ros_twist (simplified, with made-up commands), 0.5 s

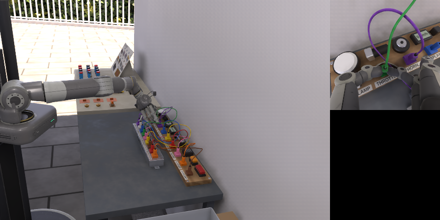R 569 627 47, 64 2 -76, 3 -100 0, 7, tips 0 -17 156, 30 104 173, 0 14 159, -30 96 175. Base. Camera 910 -1108 863, -15 91 -39, 98 19 6

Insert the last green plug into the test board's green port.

twist: {linear: {x: -0.002, y: 0.000, z: 0.027}, angular: {x: 0.00, y: 0.00, z: 0.00}}
gripper: {position: 0.000}
thumb: {thumb_x: 0.000, thumb_y: 0.000, thumb_z: 0.000}
index: {index_x: 0.000, index_y: 0.000, index_z: 0.000}
middle: {middle_x: 0.000, middle_y: 0.000, middle_z: 0.000}
ring: {ring_x: 0.000, ring_y: 0.000, ring_z: 0.000}
cmd_vel: {linear: {x: 0.000, y: 0.000}, angular: {z: 0.000}}
